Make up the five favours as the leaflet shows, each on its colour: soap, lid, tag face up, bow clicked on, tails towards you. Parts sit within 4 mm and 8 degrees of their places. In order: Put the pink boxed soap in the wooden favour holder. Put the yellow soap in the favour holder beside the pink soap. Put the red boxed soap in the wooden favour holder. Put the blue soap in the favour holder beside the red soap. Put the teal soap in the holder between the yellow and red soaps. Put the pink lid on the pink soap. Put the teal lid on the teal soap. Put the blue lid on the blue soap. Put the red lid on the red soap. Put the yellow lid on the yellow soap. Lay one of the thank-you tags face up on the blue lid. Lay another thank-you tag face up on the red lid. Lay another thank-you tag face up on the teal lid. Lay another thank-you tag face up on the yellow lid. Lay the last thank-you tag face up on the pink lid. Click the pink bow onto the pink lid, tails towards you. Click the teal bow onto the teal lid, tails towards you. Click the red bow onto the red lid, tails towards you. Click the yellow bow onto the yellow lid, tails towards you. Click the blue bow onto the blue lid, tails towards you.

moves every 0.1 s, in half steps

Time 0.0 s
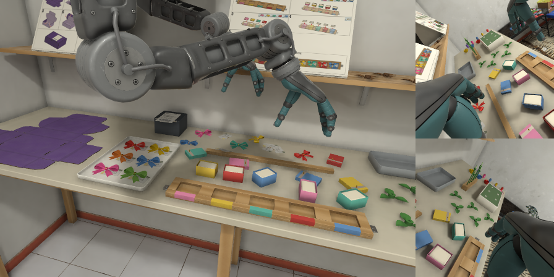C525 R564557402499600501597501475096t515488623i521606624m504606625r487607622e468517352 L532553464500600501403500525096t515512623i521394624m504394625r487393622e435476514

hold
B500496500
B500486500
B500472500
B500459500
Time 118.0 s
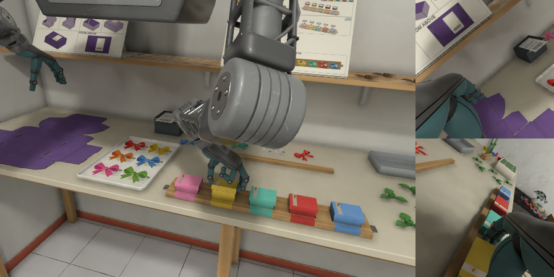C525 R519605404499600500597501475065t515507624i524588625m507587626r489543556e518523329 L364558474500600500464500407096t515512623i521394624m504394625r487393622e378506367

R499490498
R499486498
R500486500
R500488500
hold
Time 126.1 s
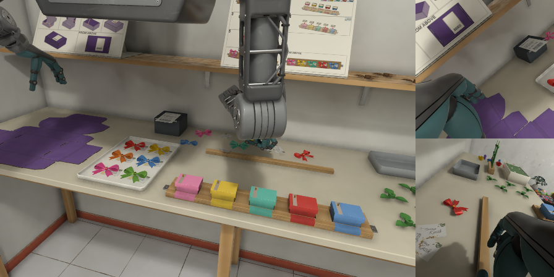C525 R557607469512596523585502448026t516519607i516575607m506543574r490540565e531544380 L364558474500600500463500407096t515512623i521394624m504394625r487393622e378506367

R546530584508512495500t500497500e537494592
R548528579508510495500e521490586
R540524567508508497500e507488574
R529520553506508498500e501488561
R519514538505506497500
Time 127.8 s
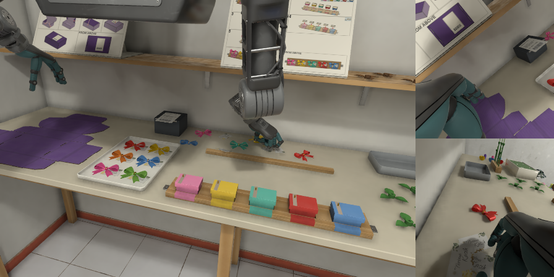C525 R568615489519594529580502440028t516517607i516577607m506544574r490540566e536541405 L364558474500600500463500407096t515512623i521394624m504394625r487393622e378506367

R504500502500486500500
R507500503498470501500
R507498503498464501500e540502465
R505498504498462501500
R507498503498462501500
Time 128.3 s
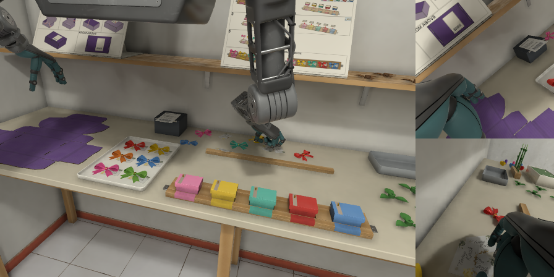C525 R569614490511594531592502461028t516517607i516577607m506544574r490540566e543541399 L364558474500600500463500407096t515512623i521394624m504394625r487393622e378506367

R507500503497462502500
R507500503498464501500
R508498505497464499500
R508498505497462499500
R508498505498462501500
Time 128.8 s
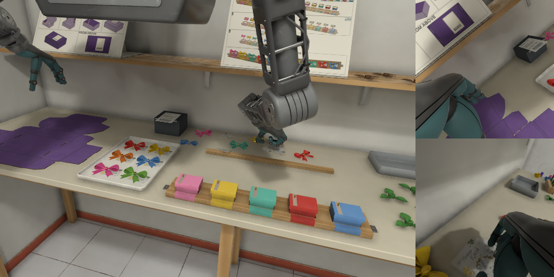C525 R571614491500595530600502495028t516517607i516577607m506544574r490540566e551540391 L364558474500600500463500407096t515512623i521394624m504394625r487393622e378506367

R508500505498464501500e542486480
R508500505498464501500e541484483
R508500505497464499500e538482485
R505500504497462499500
R506498506497462499500
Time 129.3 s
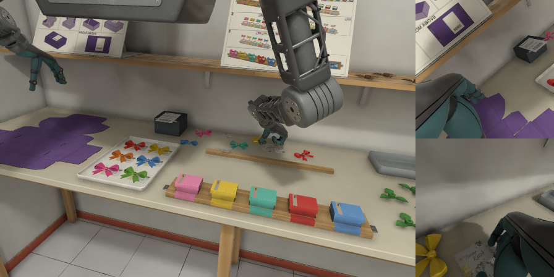C525 R572614492490596526596502529028t516517607i516577607m506544574r490540566e561536387 L364558474500600500463500407096t515512623i521394624m504394625r487393622e378506367

R509498506498464501500
R508500505498464501500
R508502505497464499500
R506500506499462498500
R506500506499462498500
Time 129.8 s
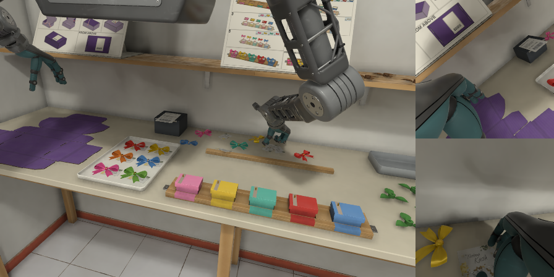C525 R574614494483596520580502559028t516517607i516577607m506544574r490540566e570531386 L364558474500600500464500407096t515512623i521394624m504394625r487393622e378506367

R506500506497464499500
R506500506497464499500
R506500506499462498500
R506502506499462498500
R508502505499464498500
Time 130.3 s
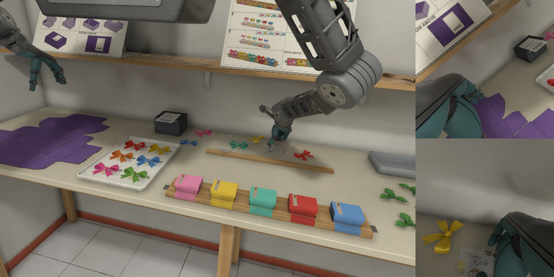C525 R575615495479597513558502581028t516517607i516577607m506544574r490540566e579524389 L364558474500600500463500407096t515512623i521394624m504394625r487393622e378506367

R506500506499464498500
R505500504499464498500
R506500506499466498500e533454541
R505500504500478500500e524466530
hold
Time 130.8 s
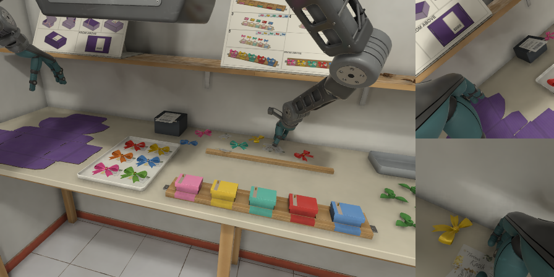C525 R576615496478597505529501596028t516517607i516577607m506544574r490540566e586514397 L364558474500600500464500407096t515512623i521394624m504394625r487393622e378506367

R498502497
hold
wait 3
R498500501
hold
hold
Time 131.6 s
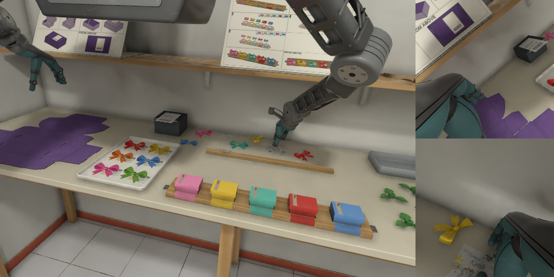C525 R576615496478597505528502596028t516517607i516577607m506544574r490540566e587514397 L364558474500600500463500407096t515512623i521394624m504394625r487393622e378506367

hold
Re495506496
Re487518487
Re480528480
Re474532478
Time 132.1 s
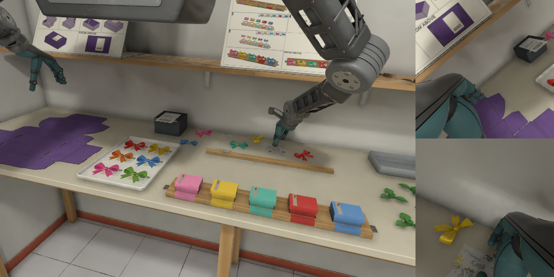C525 R576615496477597505528502596028t516517607i516577607m506544574r490540566e584518395 L364558474500600500464500407096t515512623i521394624m504394625r487393622e378506367

Re471534480
R498500501499500498500e467534481
Re465536482
Re462536484
Re458536486
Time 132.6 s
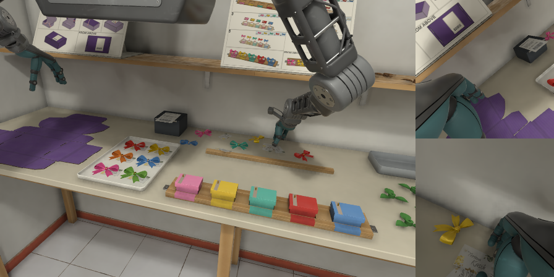C525 R576615496478597504528502596028t516517607i516577607m506544574r490540566e575527390 L364558474500600500464500407096t515512623i521394624m504394625r487393622e378506367

Re455534488
Re451534493
R500500500500500500500e447532495
Re443532500
Re441530504
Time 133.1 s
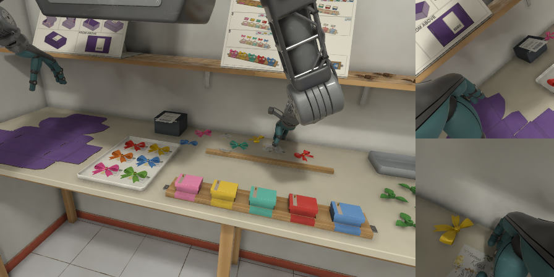C525 R576615496478597504528502596028t516517607i516577607m506544574r490540566e562535389 L364558474500600500464500407096t515512623i521394624m504394625r487393622e378506367

Re442526509
R498500501e439524512
Re441520516
hold
hold
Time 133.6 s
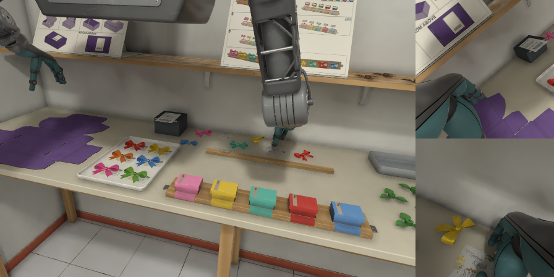C525 R576615496478597504528502596028t516517607i516577607m506544574r490540566e549541391 L364558474500600500464500407096t515512623i521394624m504394625r487393622e378506367

hold
hold
hold
R503508501503500512500
R506514501507502522500
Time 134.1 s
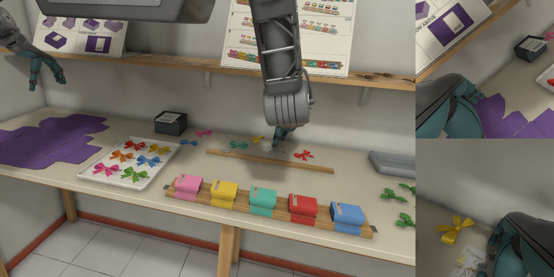C525 R576616496475597505528503596028t516517607i516577607m506544574r490540566e549541392 L364558474500600500464500407096t515512623i521394624m504394625r487393622e378506367

R506520501506502517500
R502524499503500508500
R497522499
R500514500
R500510500
